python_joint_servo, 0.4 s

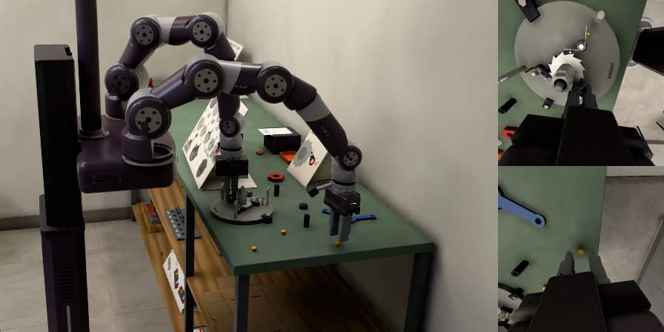R joints 10 55 27 58 0 40 -20, 547 -278 37, 0 1 -100, 16 -99 -1, 30. L joints -30 28 43 99 -4 10 -65, 339 29 40, 1 1 -100, -99 16 -1, 11. Torso joints 792. Base. Camera -170 -1611 756, 31 89 -34, 95 -31 4
right.servo_j([0.183, 0.959, 0.465, 1.014, 0.009, 0.704, -0.353])
right.gripper.move(0.030)
left.servo_j([-0.527, 0.485, 0.755, 1.725, -0.062, 0.167, -1.141])
left.gripper.move(0.011)
torso.move(0.792)
base.move(0.000, 0.000, 0.000)

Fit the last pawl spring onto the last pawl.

right.servo_j([0.182, 0.996, 0.468, 0.995, 0.009, 0.683, -0.354])
left.servo_j([-0.527, 0.462, 0.748, 1.741, -0.059, 0.182, -1.144])
left.gripper.move(0.026)
